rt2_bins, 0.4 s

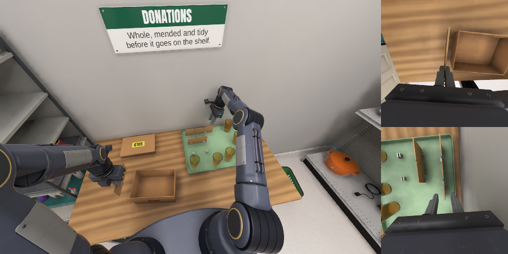R 667 -337 128, 2 26 -97, 100 -8 0, 30. L 361 227 182, 0 0 -100, -21 -98 0, 2. Base. Head -15 47. Camera 50 -22 800, 65 -18 -74, -26 -96 0

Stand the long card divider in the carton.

0 127 130 116 128 128 128 185 128 128 128 128 128 128 254 128 128 128 128 128
